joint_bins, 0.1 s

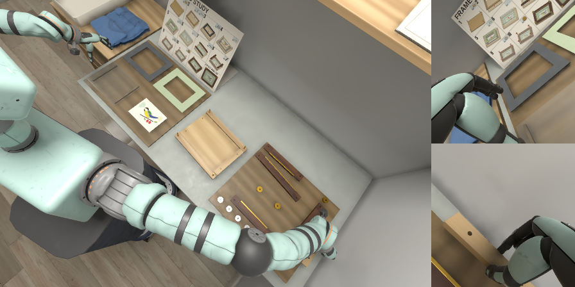R joints 11 102 -56 58 101 -50 100, 216 -838 80, 0 0 -100, -24 -97 0, 10, tips 13 24 104, 13 55 105, 5 38 53. L joints 51 90 -51 130 75 -65 74, 447 284 161, 0 0 -100, -99 17 0, 81, tips 13 10 103, 18 -89 104, 3 -89 105. Torso joints 249. Base. Camera 82 -412 871, 35 10 -93, 49 -87 8

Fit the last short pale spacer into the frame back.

128 129 128 129 127 128 129 0 128 128 128 128 128 128 128 128 128 128 128 128 128 128 128 128 255 128 128 128 128 128 128 128 128 128 128 128 128 128
